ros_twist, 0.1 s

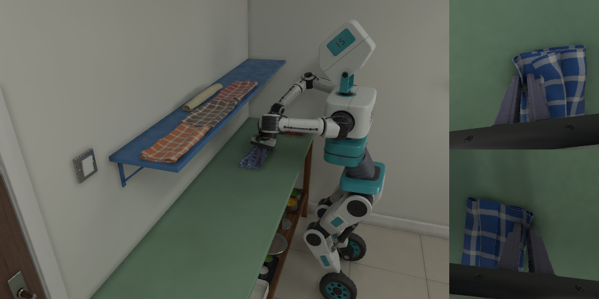R 485 -73 15, 15 2 -99, -98 -10 -15, 12. L 474 136 15, 15 1 -99, 98 9 15, 12. Base. Camera -184 1813 999, 41 -79 -44, -89 -45 -4

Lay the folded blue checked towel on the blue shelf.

right_twist: {linear: {x: 0.011, y: 0.000, z: 0.001}, angular: {x: 0.10, y: -0.09, z: 0.00}}
right_gripper: {position: 0.007}
left_twist: {linear: {x: 0.014, y: -0.004, z: 0.002}, angular: {x: -0.01, y: -0.15, z: 0.00}}
left_gripper: {position: 0.006}
cmd_vel: {linear: {x: 0.000, y: 0.000}, angular: {z: 0.00}}
